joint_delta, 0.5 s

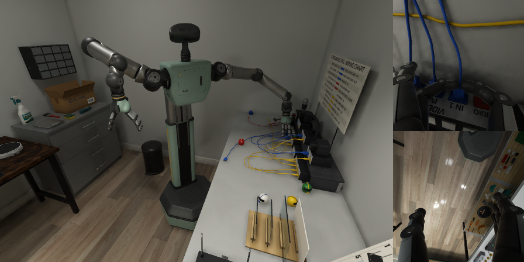R joints 32 129 -26 136 -72 30 56, 266 -470 346, 0 0 -100, 42 91 0, 126, tips 0 -75 145, 23 74 147, 0 74 147, -23 74 147. L joints 35 83 -72 57 -45 23 23, 355 730 10, 20 -8 -98, -65 73 -20, 2, tips 0 13 128, 23 -83 143, 0 -6 128, -23 -90 140. Torso joints 798. Base. Camera 1191 -571 764, -77 43 -46, 49 87 -2

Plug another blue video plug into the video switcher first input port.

R497499504500499500502500i500500500m500500500r500500500 L507495502490494496490498t500497500i500493496m500500501r500494496 B500500499
